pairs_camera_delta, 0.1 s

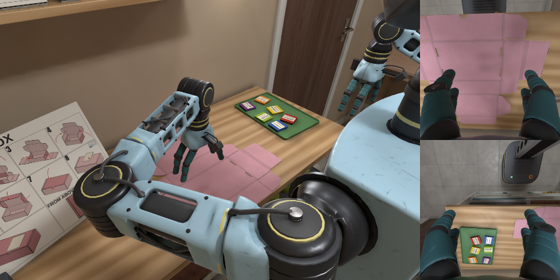R 452 -115 835, -1 79 61, -75 40 -52, 112, tips 19 -66 131, 19 66 131, -19 66 131, -19 -66 131. L -31 64 767, 1 77 63, -78 41 -48, 112, tips 19 66 131, 19 -66 131, -19 -66 131, -19 66 131. Base. Camera 659, 1 -79 -61

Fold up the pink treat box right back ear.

R: position x=+0 y=+0 z=+0 rotation rx=+0.1 ry=+0.0 rz=+0.0 | L: position x=-6 y=+5 z=-2 rotation rx=-1.6 ry=-1.5 rz=+0.2 thumb thumb_x=+0 thumb_y=+0 thumb_z=+0 ring ring_x=+0 ring_y=+0 ring_z=+0 | base forward=+0 left=+0 turn_left=+0.0
